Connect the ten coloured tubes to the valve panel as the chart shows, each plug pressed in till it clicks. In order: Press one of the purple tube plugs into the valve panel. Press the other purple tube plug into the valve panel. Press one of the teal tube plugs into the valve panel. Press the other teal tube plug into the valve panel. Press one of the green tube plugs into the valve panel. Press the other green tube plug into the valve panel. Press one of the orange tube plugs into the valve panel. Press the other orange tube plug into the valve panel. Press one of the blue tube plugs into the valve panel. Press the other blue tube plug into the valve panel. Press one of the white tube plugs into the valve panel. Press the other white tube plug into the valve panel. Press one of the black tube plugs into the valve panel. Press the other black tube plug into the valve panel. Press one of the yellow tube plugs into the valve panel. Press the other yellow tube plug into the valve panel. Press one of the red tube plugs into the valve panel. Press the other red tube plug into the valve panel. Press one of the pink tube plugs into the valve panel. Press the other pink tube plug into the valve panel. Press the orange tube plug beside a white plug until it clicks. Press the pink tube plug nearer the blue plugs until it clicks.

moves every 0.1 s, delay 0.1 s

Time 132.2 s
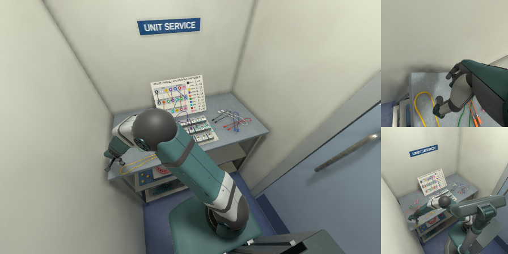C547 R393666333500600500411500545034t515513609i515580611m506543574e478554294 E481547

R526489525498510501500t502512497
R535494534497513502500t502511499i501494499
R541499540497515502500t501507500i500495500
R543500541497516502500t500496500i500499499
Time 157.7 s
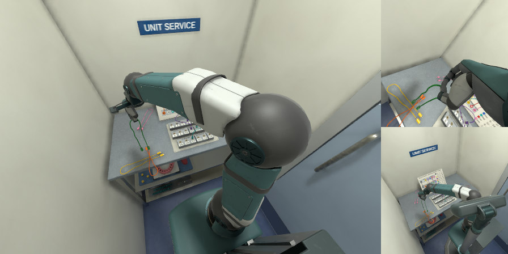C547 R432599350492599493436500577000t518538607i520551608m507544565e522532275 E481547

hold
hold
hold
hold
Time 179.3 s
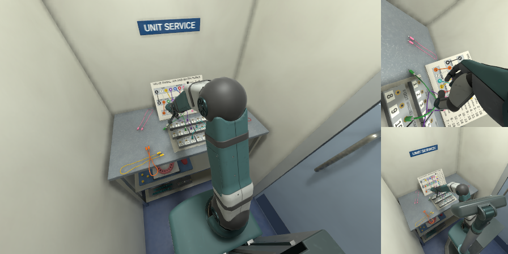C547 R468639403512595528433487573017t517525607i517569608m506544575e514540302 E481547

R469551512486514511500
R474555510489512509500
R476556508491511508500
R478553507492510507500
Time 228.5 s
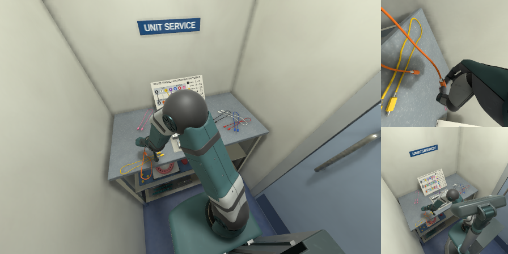C547 R431658363499581559401489513002t518535605i519558608m506544564e495545299 E481547

R539451514476533521500t501508497i501492496
R540460514477534522500t500509496i501491495
R541469515479535522500t501510495i502490495
R542480515480535522500
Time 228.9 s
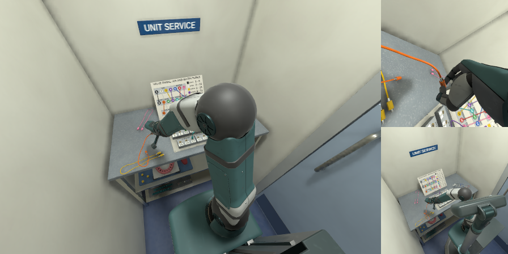C547 R446640367493595531425475562002t518535606i518558608m506545563e512535288 E481547

R543488514481535523500i502489494
R543495513482535524500t500511495
R543501512483536524500
R543506512484536524500
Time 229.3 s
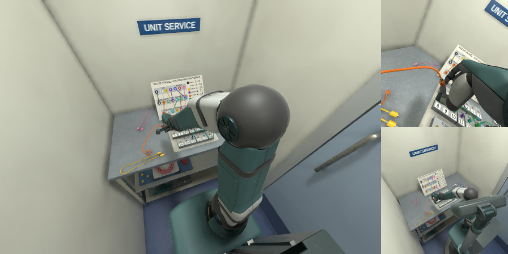C547 R462635371471595513474479594002t518535606i518558608m506545563e521533282 E481547

R542513511485535524500
R534527509489528519500
R525541507493519513500
R514551504497510507500
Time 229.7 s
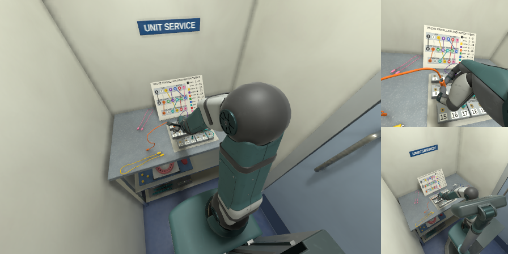C547 R475642375448585513520497598002t518535606i518558608m506545563e522533284 E481547

R507552502499504502500t501510495i502490495
R503544501t501511494i502489494
R502534500t501508496i502492496
R502519500t500505497i501495497m500500499
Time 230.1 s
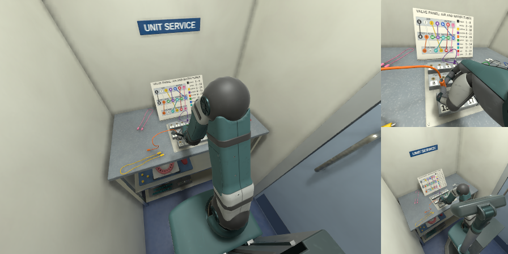C547 R477662375446583514526500597002t518535606i518558609m506545563e516540302 E481547

R501507500
hold
hold
hold
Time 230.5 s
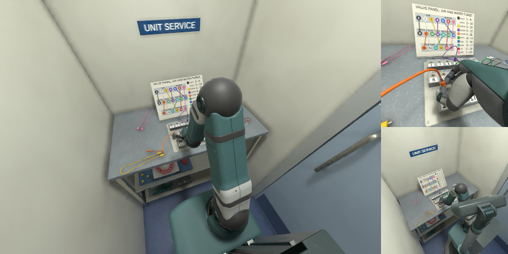C547 R477665375446583515526500597002t518535606i518558608m506545562e514542307 E481547

hold
hold
hold
hold
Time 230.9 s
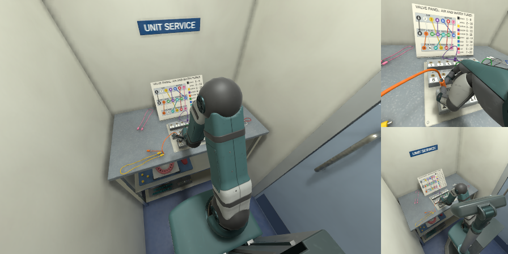C547 R477665375446583515526500597002t518535606i518558608m506545562e514542307 E481547

hold
hold
hold
hold
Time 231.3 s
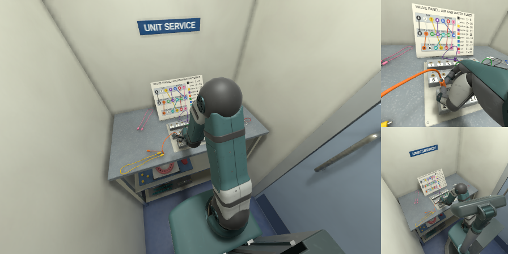C547 R477665375446583515526500597002t518535606i518558608m506545562e514542307 E481547

hold
R501510501
R501520501t501504498i501496498m500500501
R500524502
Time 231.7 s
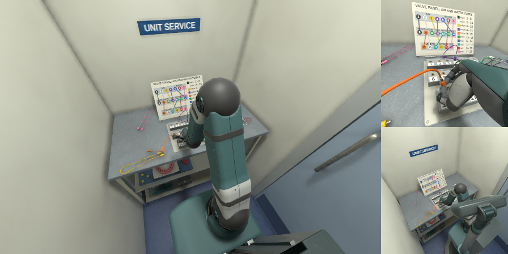C547 R478667376446583515526500597002t518535606i518558608m506545562e513543308 E481547

R500520502
R501515500m500500501
R501510500t500503498m500499502
R502504500i500497498
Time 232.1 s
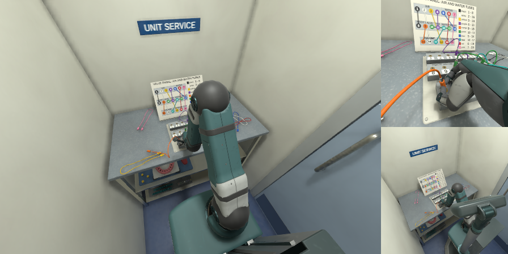C547 R478675376446583515526500597002t518535606i519558608m506545563e510549316 E481547

R503502499500501500500
R504501499t500504498i501496498
R504501499t500505498i501495498m500501499
hold
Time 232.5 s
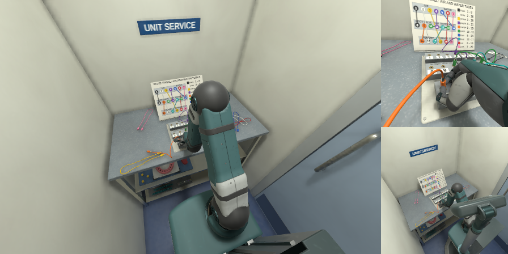C547 R479676376446583515527500596001t519535605i519558608m506544565e510549317 E481547

Rt500506498i501494498m500501498
Rt500507497i501494497
hold
Rt500508497i501493496
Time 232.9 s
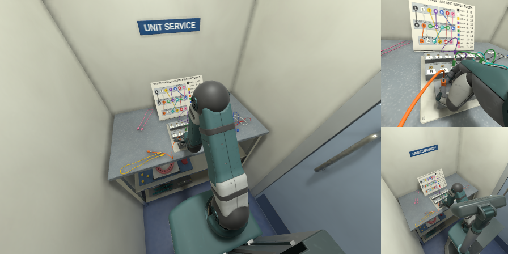C547 R479676376446583515527500596002t519535606i519557608m506545563e511549317 E481547

Rt500514493i502487492m500499501
Rt502521487i504481486
R501502500t502522486i504480485
R501502500i502479485
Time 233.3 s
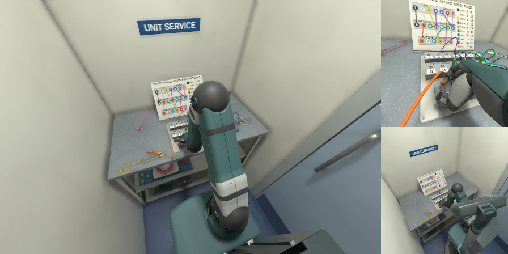C547 R479676376446583515527500596001t519535606i520557608m506544564e511549317 E481547

R501504499m500501499
R501506499500500500500
R501508499
R500509499
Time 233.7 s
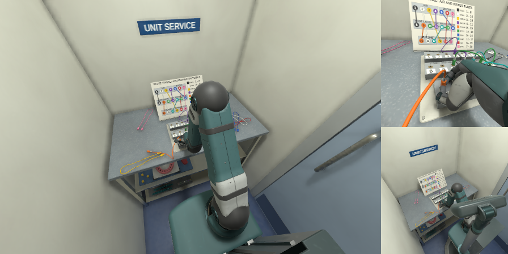C547 R479677376446583516527499596001t519535606i519557608m506545563e510550318 E481547

R500509499
R500509499
R500509499
hold
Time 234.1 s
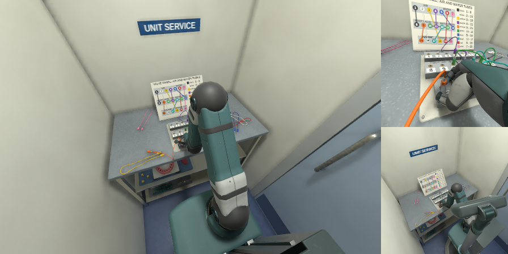C547 R479677376446583517527498596001t520535606i519557608m506545563e510551320 E481547

hold
R500504500t501520488i504481486
R500501500t500514493i502486492
R500500500t500505498i501495498
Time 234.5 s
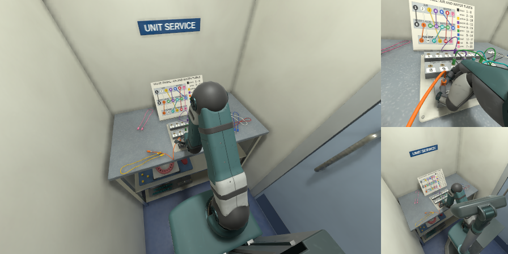C547 R480677376447583516527499596001t520535606i519557608m506545563e510551319 E481547

Rt500499500i500501500
Rt500496501i499503500
Rt500495501i499505500
hold
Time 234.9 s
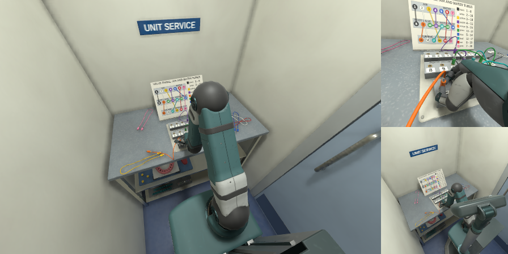C547 R480677376447583516527499596004t520533606i519559608m506545563e510550318 E481547

Rt500499499
Rt500501499i500502500
R499499500i500502500
R498494500502499500500
R496490501503498500500i500502500m500499502
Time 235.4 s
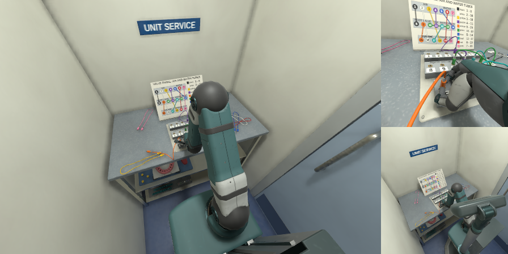C547 R479677375446583516527499596008t520531606i519563608m506545563e510550318 E481547

R497492500t499500500i500501500m500499506
Ri499500500m500498507
Rt498500501m500499507
Rt499505501i500495500m500500507
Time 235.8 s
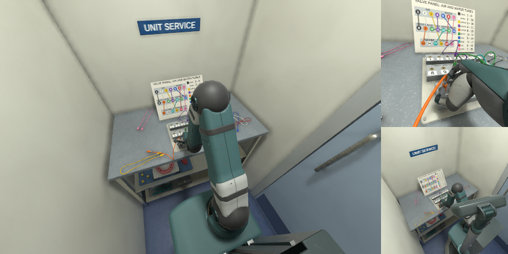C547 R478674375446583517526497597008t519531606i518564608m506544569e511549316 E481547

hold
Ri501494500
Rt499501500i500494500m500500501
Rt500498499i500498499
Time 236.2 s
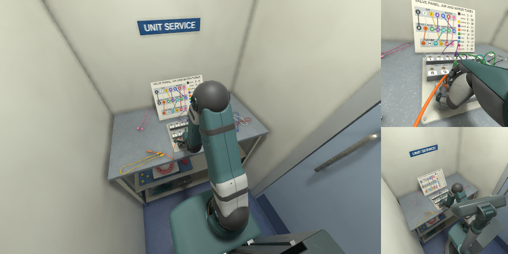C547 R478674376446583517526497597002t518535607i518559609m506544574e510549316 E481547

Rt500501497i501497497m500500498
Rt501504496i501496496m500500497
Rt501505497i501495497m500500497
Rt501506498i501494498m500500497
Rt500506498m500500497
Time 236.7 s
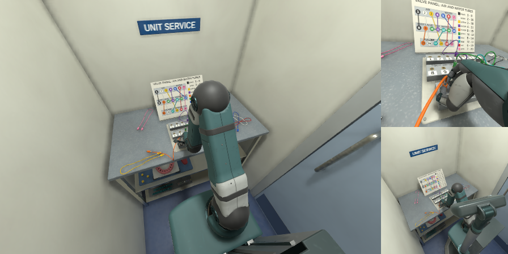C547 R478674376446583517526497597001t518534605i519558607m506544572e510549316 E481547

Rm500500497
Ri501494497m500500497
Rm500500497
Rt501508496i501492495m500500497
R500500501498500499500t502515492i503486491m500500497
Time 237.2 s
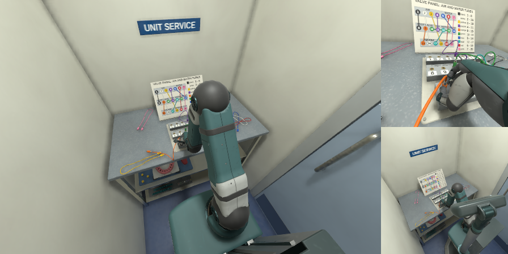C547 R478674376446583517526497597001t518535606i519558608m506544567e510549316 E481547

R500500501496500499500t503521487i504480486m500501498
Rm500501498
R500502500t503522487i505479486m500501498
R500504500i505479485
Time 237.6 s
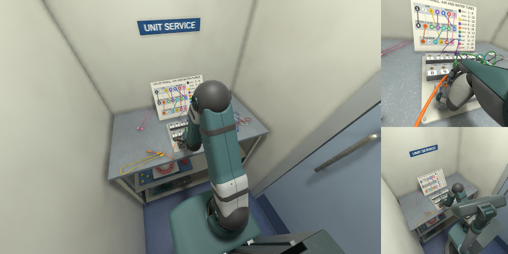C547 R478674376447584514526500597001t518535606i519557608m506545564e511548315 E481547

R500505499
R500507499
R500508499
R500508498
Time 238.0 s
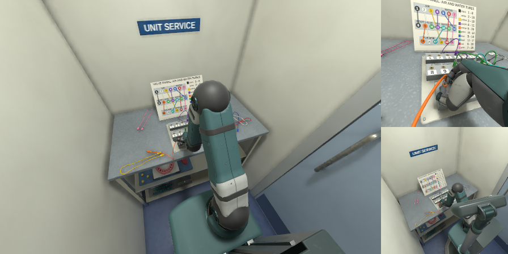C547 R478675376447584515526499597001t519535606i518558608m506545563e510549316 E481547

R500510498
hold
hold
R500505498
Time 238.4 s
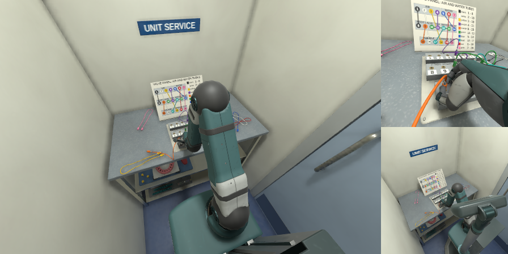C547 R478675376447583515526499597002t519535606i519558607m506545563e510549317 E481547

R500502498t501517490i504484490
R500501498t500506497i501494497
R500501499t500499500i500501500
Rt500496500i500503500
Rt500494500i499505500
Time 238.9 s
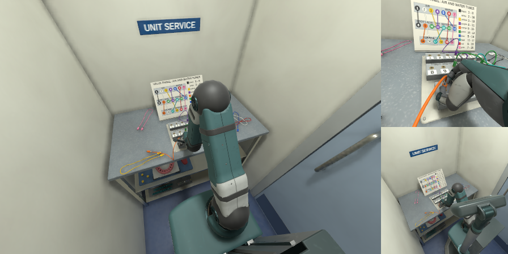C547 R479675376447584514526500597002t519535606i518558608m506545563e511549316 E481547

R500500499t499492500i499508500m500499505
Rt498496500m500498507
R500499500500500500500i500503500m500499509
Rt499501500
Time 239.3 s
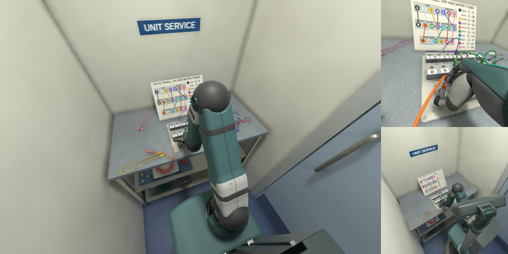C547 R479675375447584514526500597012t519527606i517565608m506544567e511549316 E481547

Rm500501504
hold
Rm500500502
hold
R501499500
R507489498500501500500
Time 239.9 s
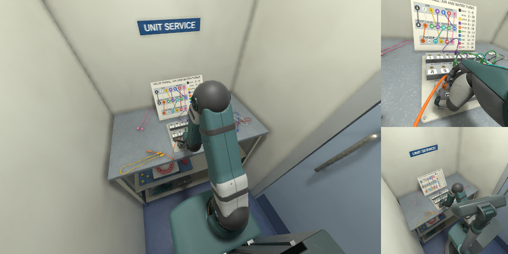C547 R479675375447584514526500597011t518528606i518566608m506544574e511548316 E481547

R514475496500503500500
R516460495500503500500
R513450496500503500500t500499500i500501500
R506441498
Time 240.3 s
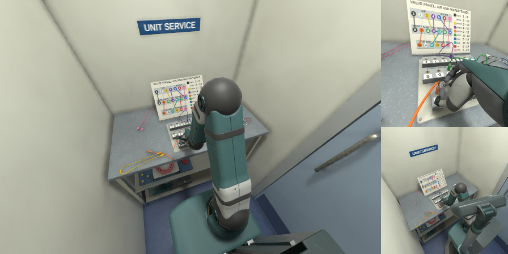C547 R483666374448584516529500596011t518528606i518566608m506543574e516542307 E481547

R498438497500499500500
R480446492500495500500
R461462486500490501500
R446482481500487501500
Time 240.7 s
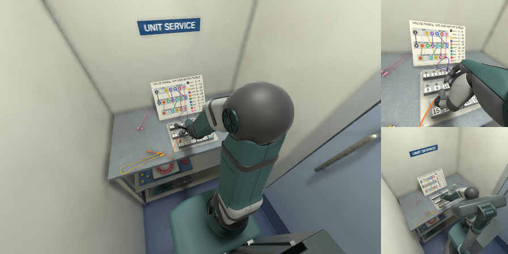C547 R481642372447583515527500596013t518528606i518567608m506543574e524533282 E481547

R439500479500485502500
R441521478500486502500
R446537480500488502500
R454549483499490502500
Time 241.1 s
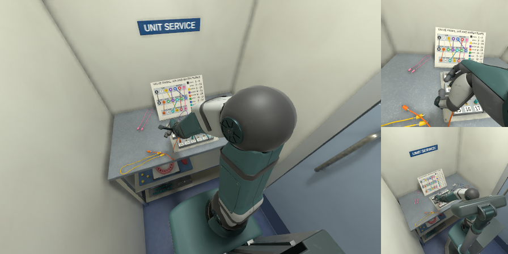C547 R460640364444583505509499600013t518528606i518567608m506543574e520533282 E481547

R460556484500492502500
R464558485500492502500
R466556486500493502500
R473545489500495502500
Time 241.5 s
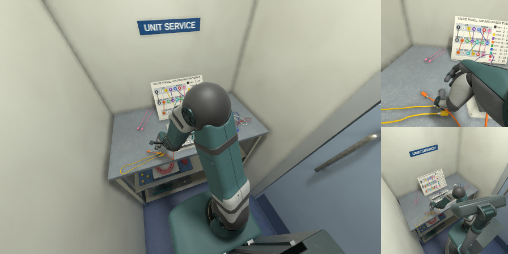C547 R443661358442582498496500600013t518528606i518567608m506543574e503542299 E481547

R481532492500496501500
R490517495
hold
hold
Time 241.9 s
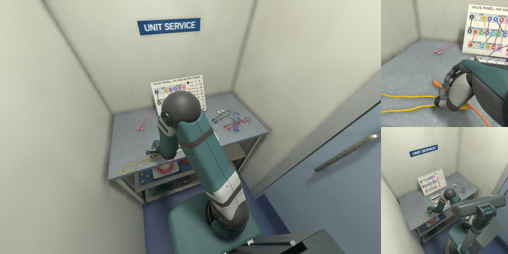C547 R435675354442581494490500599013t518528606i518567608m506543574e492551308 E481547

hold
R493505505
R486510510
R482514513500499500500
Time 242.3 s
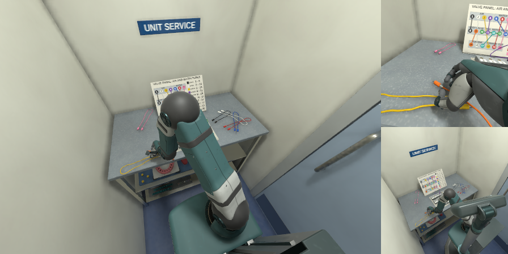C547 R434676355442581494490500599013t518528606i518567608m506543574e490552309 E481547

R484516512
R491517507
R497516503
R500509501
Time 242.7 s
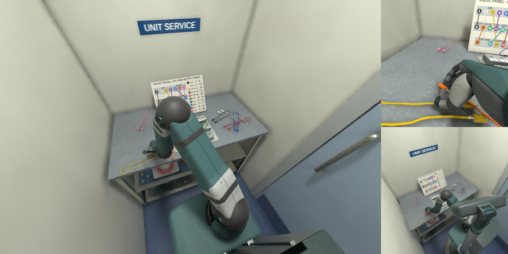C547 R428682359442581493489500599013t518528606i518567608m506543574e485559313 E481547

hold
hold
Rt500505500i500495500
R500500500
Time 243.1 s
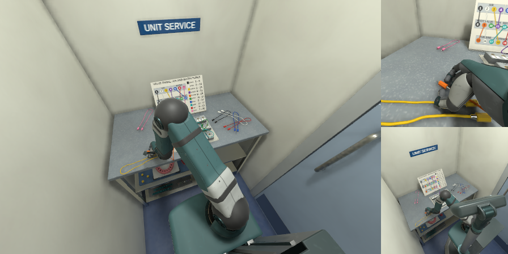C547 R428685359442581493489500599013t518528606i518567608m506543574e484561314 E481547

Ri500495500
Ri501495500
Rt500501500i501495500
Rt500501500i501495500
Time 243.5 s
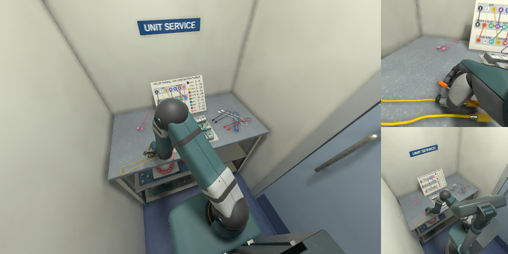C547 R428685359442581493489500599005t518532606i518561608m506543574e484561314 E481547

Ri500499500
Rt500502499i500497498m500500499
Rt501505498i501494497m500500497
Rt500506497i501493496
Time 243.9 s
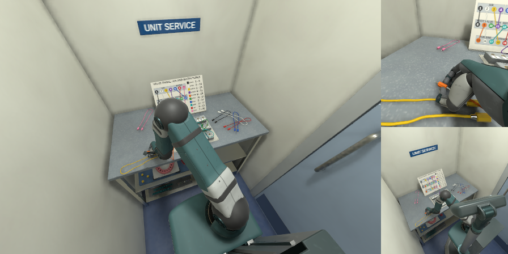C547 R428685359442581493489500599003t518533606i518559608m506543574e484561314 E481547

Ri501493497m500500497
Rt501506498m500500497
Rm500500497
Rt501506498i501493497m500500497
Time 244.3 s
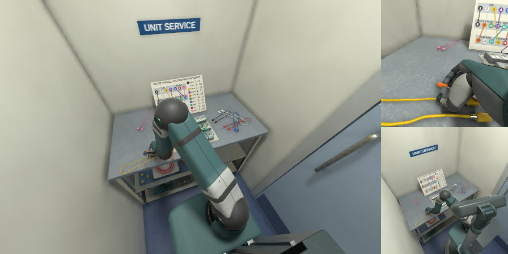C547 R428685359442581493489500599001t517534605i518557608m506544570e484561314 E481547

Rm500500497
hold
Rm500500497
R500499500t501508497i502492495m500500497
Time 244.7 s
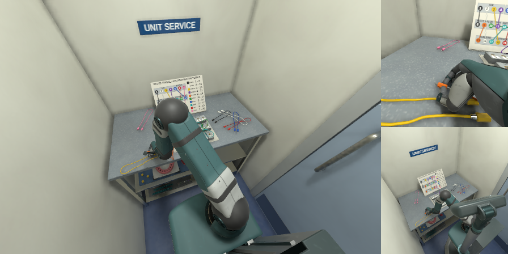C547 R428685359442581493489500599001t518534606i518557608m506544567e484561314 E481547

R500488500t501510495i502489493
R500473500t501511495m500501498
R503455502502499499500
R506443505504497496500m500501499
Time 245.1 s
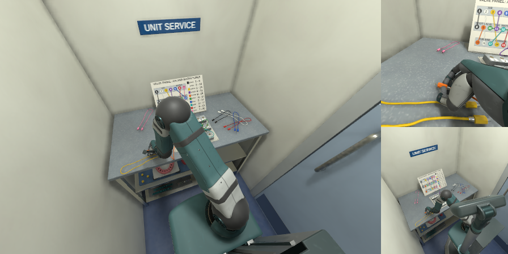C547 R428680359442581493489500599001t517535606i518557608m506544564e487557311 E481547

R514441512507494491500
R522443518511491487500
R528447523515488483500
R530449526516487481500
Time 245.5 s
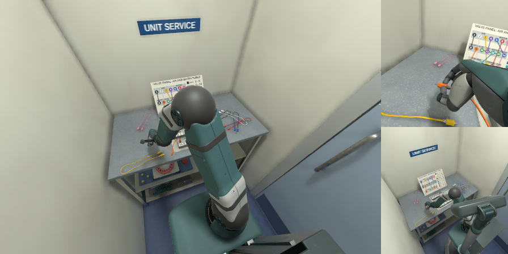C547 R433656364451587498481491598001t517535606i518557608m506545563e501543300 E481547

R532452528516486479500
R534455529516485478500
R538465532517483475500
R543477535519481471500
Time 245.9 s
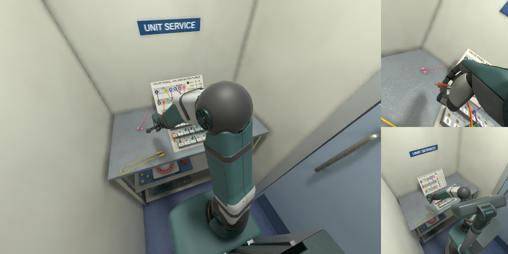C547 R447637376477597513457478588001t517535606i518557608m506545563e514536290 E481547

R547490538519479468500
R548498539518479467500
R546509537516480468500
R542520534514482471500
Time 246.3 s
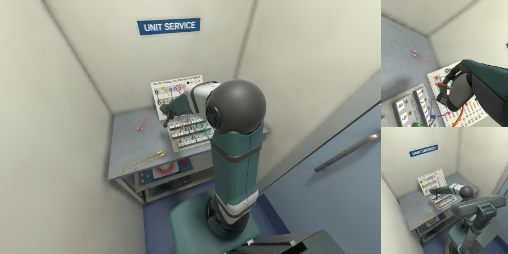C547 R466630391512592537426484565001t517535606i518557608m506545563e517535291 E481547

R529534523510488480500
R516544512505494490500
R507550504502498496500
R503551501
